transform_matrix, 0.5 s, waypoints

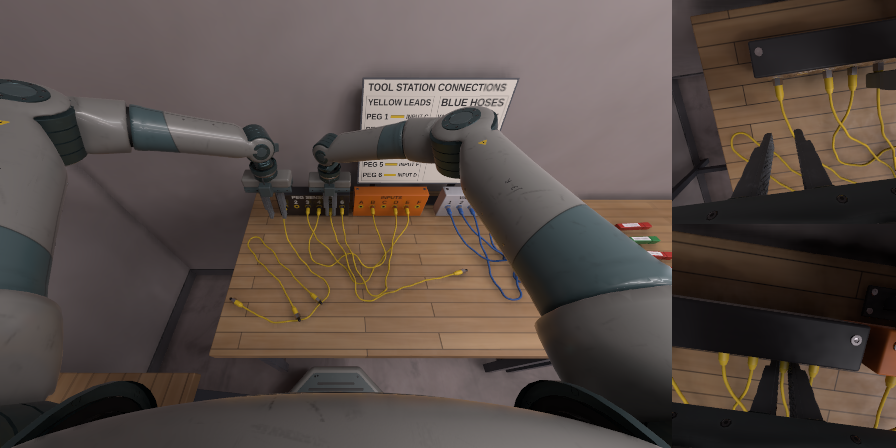R 686 20 59, 0 0 -100, 0 -100 0, 12. L 625 190 117, 0 0 -100, 0 -100 0, 30. Base. Head 0 52. Camera 134 2 701, 61 0 -79, 0 -100 0
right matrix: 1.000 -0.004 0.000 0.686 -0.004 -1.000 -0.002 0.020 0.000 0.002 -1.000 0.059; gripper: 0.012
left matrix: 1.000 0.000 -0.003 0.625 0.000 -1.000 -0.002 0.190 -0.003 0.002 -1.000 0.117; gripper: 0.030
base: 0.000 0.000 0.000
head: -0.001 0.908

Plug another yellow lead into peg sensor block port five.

right matrix: 1.000 -0.004 -0.002 0.686 -0.004 -1.000 -0.003 0.019 -0.002 0.003 -1.000 0.059; gripper: 0.029
left matrix: 1.000 0.000 -0.002 0.625 0.000 -1.000 -0.002 0.190 -0.002 0.002 -1.000 0.118
